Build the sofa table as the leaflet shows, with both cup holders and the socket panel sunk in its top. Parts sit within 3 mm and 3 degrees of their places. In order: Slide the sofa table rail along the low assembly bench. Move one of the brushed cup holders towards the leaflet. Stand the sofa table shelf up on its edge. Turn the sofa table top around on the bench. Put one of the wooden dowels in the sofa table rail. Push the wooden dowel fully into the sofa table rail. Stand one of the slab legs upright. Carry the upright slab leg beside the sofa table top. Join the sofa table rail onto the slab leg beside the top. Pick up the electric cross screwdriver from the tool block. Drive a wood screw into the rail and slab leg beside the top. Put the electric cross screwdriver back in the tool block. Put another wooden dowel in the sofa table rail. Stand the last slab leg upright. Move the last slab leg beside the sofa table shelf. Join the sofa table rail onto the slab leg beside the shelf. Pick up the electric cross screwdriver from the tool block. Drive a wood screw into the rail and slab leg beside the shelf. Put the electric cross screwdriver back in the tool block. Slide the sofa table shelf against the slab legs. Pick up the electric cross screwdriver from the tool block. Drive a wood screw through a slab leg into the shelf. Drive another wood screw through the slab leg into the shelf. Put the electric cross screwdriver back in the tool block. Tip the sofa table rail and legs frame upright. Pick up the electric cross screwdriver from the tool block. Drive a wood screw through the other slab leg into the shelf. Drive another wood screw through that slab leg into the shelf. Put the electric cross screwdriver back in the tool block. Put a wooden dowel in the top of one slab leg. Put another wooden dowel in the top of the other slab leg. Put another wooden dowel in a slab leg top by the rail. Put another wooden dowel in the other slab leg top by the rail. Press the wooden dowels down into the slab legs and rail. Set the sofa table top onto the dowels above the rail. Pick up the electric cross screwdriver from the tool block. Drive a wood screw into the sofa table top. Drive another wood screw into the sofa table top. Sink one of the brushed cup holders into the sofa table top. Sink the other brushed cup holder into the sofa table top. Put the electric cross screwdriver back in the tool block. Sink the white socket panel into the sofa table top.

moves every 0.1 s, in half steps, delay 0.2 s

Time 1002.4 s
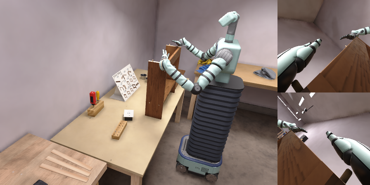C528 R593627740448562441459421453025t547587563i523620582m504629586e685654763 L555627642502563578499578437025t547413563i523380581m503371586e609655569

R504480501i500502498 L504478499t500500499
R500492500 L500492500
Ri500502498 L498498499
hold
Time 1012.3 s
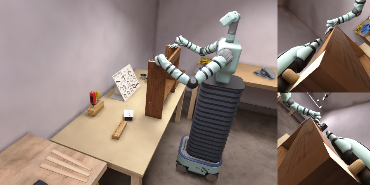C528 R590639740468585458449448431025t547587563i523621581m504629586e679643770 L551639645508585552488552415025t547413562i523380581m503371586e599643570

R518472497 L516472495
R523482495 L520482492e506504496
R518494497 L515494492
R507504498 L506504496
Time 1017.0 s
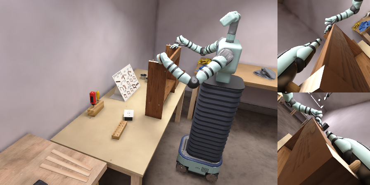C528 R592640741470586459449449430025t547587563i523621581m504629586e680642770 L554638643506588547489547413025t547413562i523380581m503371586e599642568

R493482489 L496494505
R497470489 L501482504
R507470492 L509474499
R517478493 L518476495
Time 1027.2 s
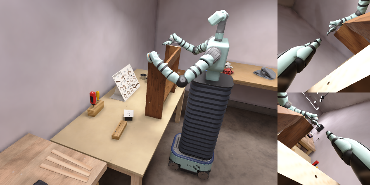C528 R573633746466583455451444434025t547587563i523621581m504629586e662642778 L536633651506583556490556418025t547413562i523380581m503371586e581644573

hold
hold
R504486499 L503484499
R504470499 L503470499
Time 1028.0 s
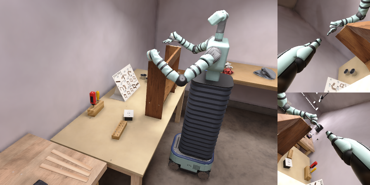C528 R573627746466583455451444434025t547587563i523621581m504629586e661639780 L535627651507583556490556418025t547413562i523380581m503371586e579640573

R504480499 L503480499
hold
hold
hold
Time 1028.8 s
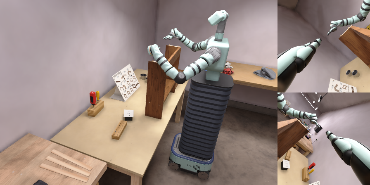C528 R573620746466583456450444434025t547587563i523621581m504629586e660634782 L536620652506583556492556418025t547413562i523380581m503371586e577636572

R511486518502520494500 L522486522494474498500
R512484523502524494500 L525484527494468498500
R511484525504524495500 L529484528495468496500e501492492
R509484524504526493500 L529482528495466496500e495486496
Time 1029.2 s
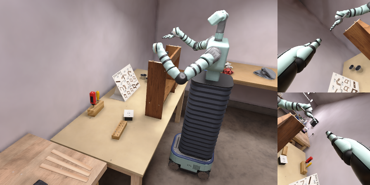C528 R574617750463584461439446441025t547587563i523621581m504629586e663632784 L539618656498585553507553416025t547413562i523380581m503371586e578636570

R510482522502526494500 L528484530495466496500
R510482522502526494500 L528484530495466496500
R509484524504526495500 L528482530495466496500
R510484522504526495500 L528482530494468498500
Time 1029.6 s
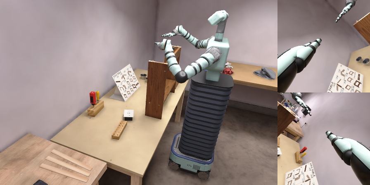C528 R576614756460587471426451454025t547587563i523621581m504629586e670627787 L545615663487587547531548418025t547413562i523380581m503371586e578632568

R510482522502526492500 L528482530495468496500
R510482522502526492500e515472507 L528482530495466496500
R509484524504526495500 L526484529495466496500
R509484524504526495500 L526482529495466496500
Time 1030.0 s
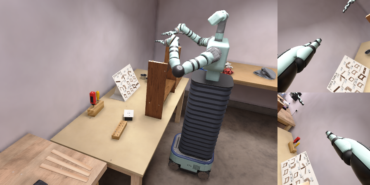C528 R578611762460590481416456469025t547587563i523621581m504629586e675620789 L550612670479590538552544427025t547413562i523380581m503371586e572623572

R510484522504526495500 L529482528493466496500
R510482522504524495500 L528482530493466496500
R510482522502524492500 L526482529495466496500
R508484520502524492500 L525484527495468496500
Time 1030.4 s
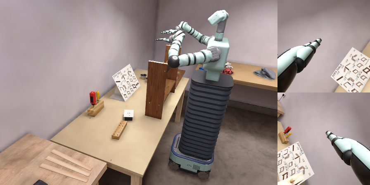C528 R579609767461591490410460483025t547587563i523621581m504629586e679614791 L555609675473592529569539439025t547413562i523380581m503371586e564610584

R507486517504522495500 L522486522495472496500
R506488513503516497500 L518486516496478499500e500446552
R504488506503512499500 L511490510498484499500
R502492501501508498500 L507492504498490499500
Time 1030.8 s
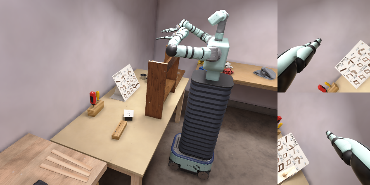C528 R581606773465594499406465501025t547587563i523621581m504629586e681606791 L560606682469594516584535458025t547413562i523380581m503371586e561594599

L504494499
hold
R503496497
hold
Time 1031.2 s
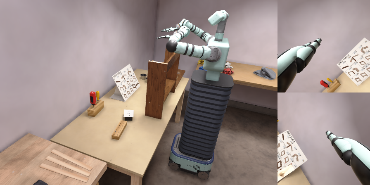C528 R581605774466594501406466505025t547587563i523621581m504629586e681604792 L561605684468594513586534463025t547413562i523380581m503371586e562587604

hold
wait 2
R500496494 L504498495
hold
L501498496
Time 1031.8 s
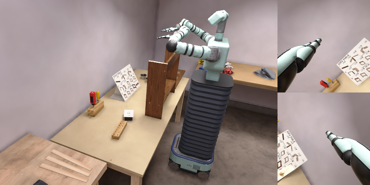C528 R581605774466594501406466505025t547587563i523621581m504629586e682604792 L561605684468594513586534463025t547413562i523380581m503371586e561587604

hold
hold
Lt503502501i499501501
Lt515516509i498507508m500506505
Lt518540525i497516516m500518514
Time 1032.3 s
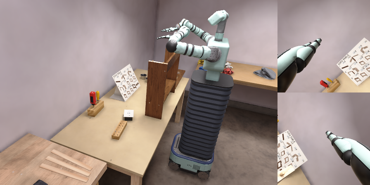C528 R581605774466594501406466505025t547587563i523621581m504629586e681604792 L561605684468594513586534463025t547413562i523380582m503371586e562587604

Lt501563536i496523518m500530517
Lt465576534i497522514m500530513
Lt450562519i498516508
Lt461538504i499509504m500510502
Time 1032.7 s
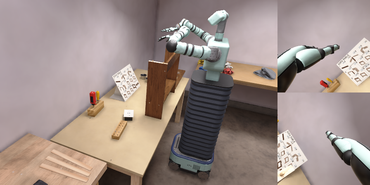C528 R581605774466594501406466505025t547587563i523621581m504629586e681604792 L561605684468594513586534463050t562459593i519399598m504395602e562587604

Lt481518497m500504500
Lt492507498
Ri500499501 Lt496503499
Rt509494504i499495505m500498502
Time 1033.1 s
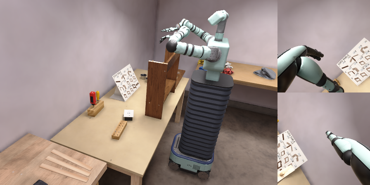C528 R581605774466594501406466505025t547587563i523621581m504629586e681604792 L561605684468594513586534463081t516509604i518411604m504410605e562587604

Rt519472517i497487513m500489509
Rt512447532i496478517m500479515
Rt483428537i497476515m500468516
Rt451427525m500472510
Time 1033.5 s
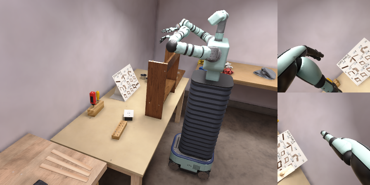C528 R581605774466594501406466505031t560572572i521611592m504622592e681604792 L561605684468594513586534463081t513511603i518411604m504410605e562587604

Rt454454511i499491504
Rt471474499
hold
Rt495494498
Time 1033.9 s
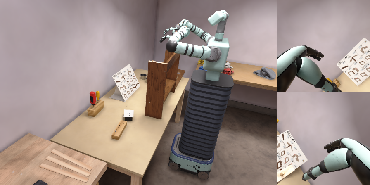C528 R581605774466594501406466505080t520497605i518590604m504591605e681604792 L561605684468594513586534463081t513511603i518411604m504410605e562587604

B500496499
B499489498
B499481496
L508496507500500500500 B498472494
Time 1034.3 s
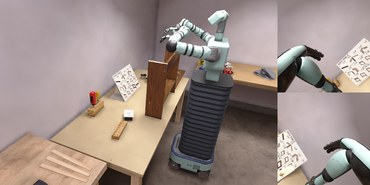C528 R581605774466594502406466505081t513490603i518589604m504590605e682604792 L561605684469594514586534463081t513511603i518411604m504410605e562587605

B497465492
B497459491
B497452490
B496447489
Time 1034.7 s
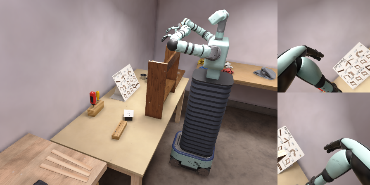C528 R590605788466594502406466507081t513489603i518589604m504590605e689604802 L568605698469594515586534461081t513511603i518411604m504410605e566587617

B496443488
R504498499 B496440487
B495437486
B495435485
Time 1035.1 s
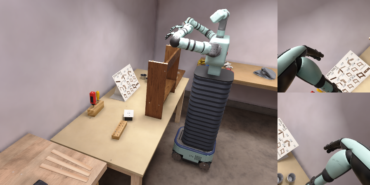C528 R605605813466594503406466510081t513489603i518589604m504590605e704604822 L580605724470594516584534458081t513511603i518411604m504410605e574587641

B495434486
B495434486
B495435486
B495438486
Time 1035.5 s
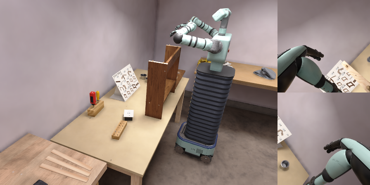C528 R625605843466594505407466514081t513489603i518589604m504590605e724604847 L596605755470594517582534454081t513511603i518411604m504410605e586587671

B495442487
B496446489
B497451490
L498498493 B497456490
